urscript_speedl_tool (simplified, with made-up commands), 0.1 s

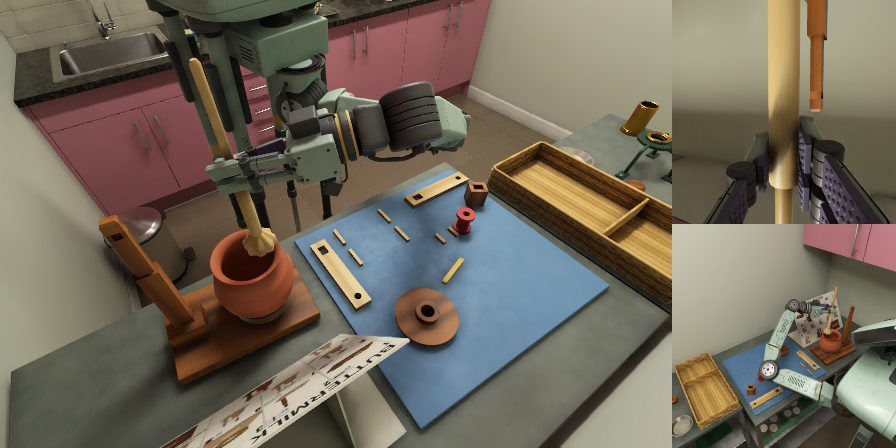R -154 274 356, -97 21 -11, 12 0 -99, 18. Base. Camera 622, -3 73 68, 100 4 0

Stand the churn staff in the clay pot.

speedl(in_tool([-0.002, -0.003, 0.081, 0.00, -0.06, 0.04]), a=5)
rq_move(255)
set_base([0.000, 0.000, 0.00])
